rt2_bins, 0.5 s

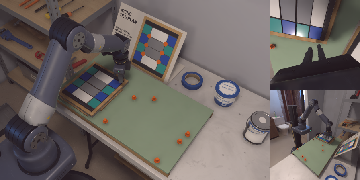R 583 6 862, 0 1 -100, 89 46 1, 20. Base. Camera -158 -632 1917, 52 39 -76, 60 -80 0

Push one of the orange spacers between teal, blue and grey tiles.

0 115 74 106 128 128 193 210 128 128 128
